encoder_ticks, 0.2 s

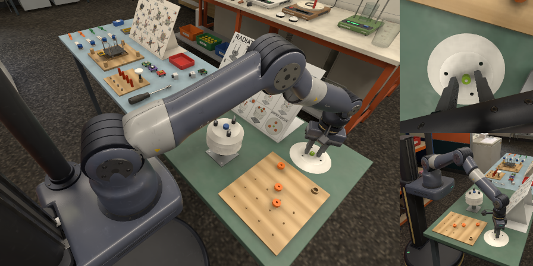R joints 20 74 41 0 65 -50, 654 -217 29, -1 0 -100, -51 86 0, 31. Torso joints 584. Base. Camera 11 -330 644, 45 52 -72, 77 -64 2
2276,2895,2515,2046,2787,1475,31,584,0,0,2048

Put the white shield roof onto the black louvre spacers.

2276,2897,2514,2046,2787,1475,0,584,0,0,2048
